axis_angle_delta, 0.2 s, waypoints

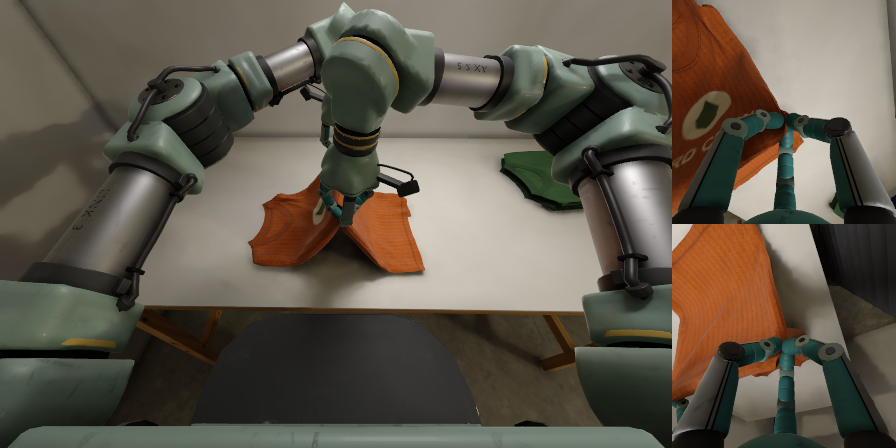R 403 -14 991, 7 8 -99, -51 86 3, 0, tips 0 -10 144, 6 3 142, -4 7 142. L 653 -10 991, 30 1 -95, 95 1 30, 3, tips 0 10 144, 9 -4 143, -9 -2 143. Base. Head 0 48. Camera 106 -1 1298, 67 0 -75, 0 -100 0

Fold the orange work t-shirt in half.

right position: 0.0 0.1 2.0; rotation: 0.73 -0.68 0.00 1.3; gripper: 1.0; thumb: 0.0 1.8 -1.0; index: -1.9 -1.1 -1.5; middle: 1.7 -1.5 -1.5
left position: 0.1 0.1 2.0; rotation: 0.11 -0.99 0.00 0.4; gripper: 0.8; thumb: 0.0 -1.6 -1.0; index: -2.3 1.2 -1.6; middle: 2.1 0.9 -1.5
base: 0.0 0.0 0.0
head: -0.1 0.0
